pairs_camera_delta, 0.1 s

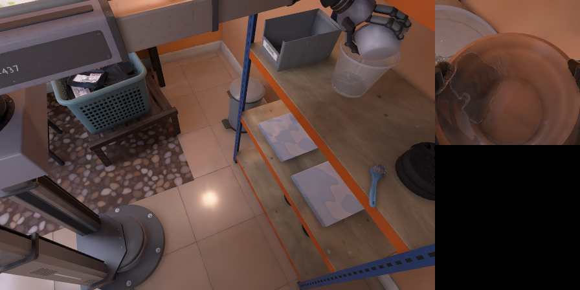R 466 -304 693, 82 48 32, 37 -1 -93, 111, tips 19 -64 146, 18 63 147, -18 56 146, -18 -55 147. Camera 601, 0 -55 -83

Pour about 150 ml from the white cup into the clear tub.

position x=-1 y=+5 z=-1 rotation rx=+6.9 ry=+0.9 rz=-0.6 grip=-15 thumb thumb_x=-1 thumb_y=+10 thumb_z=+2 index index_x=+0 index_y=-12 index_z=+2 middle middle_x=+0 middle_y=-17 middle_z=+0 ring ring_x=+0 ring_y=+18 ring_z=+0
